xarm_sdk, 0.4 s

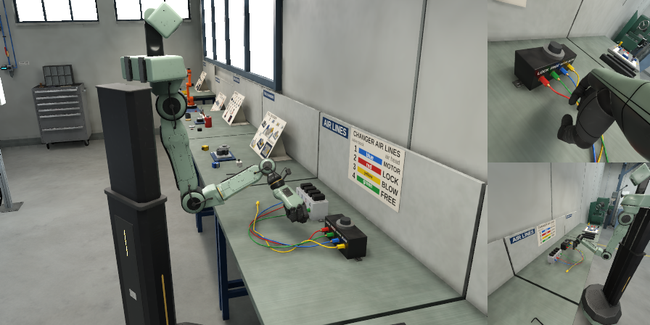R 418 -358 78, 15 -7 -99, -22 -98 3, 13, tips 22 34 129, 23 79 131, 8 52 89, -13 48 80. Base. Camera -817 -1240 848, 68 66 -32, 69 -73 -3
arm.set_servo_cartesian([417.6, -358.0, 78.3, 178.0, -9.4, -12.3])
arm.set_gripper_position(94)
arm.move_thumb(22.1, 33.7, 128.6)
arm.move_index(23.1, 78.9, 130.9)
arm.move_middle(8.3, 52.1, 89.3)
arm.move_ring(-13.3, 48.4, 79.7)
base.move(0.0, 0.0, 0.0)

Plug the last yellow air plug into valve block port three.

arm.set_servo_cartesian([439.2, -257.1, 70.8, 176.0, -10.3, -1.3])
arm.set_gripper_position(119)
arm.move_thumb(22.1, 31.5, 128.6)
arm.move_index(23.0, 81.5, 129.9)
arm.move_middle(8.2, 51.6, 88.9)
arm.move_ring(-13.4, 48.4, 79.9)
base.move(0.1, 0.0, 0.0)
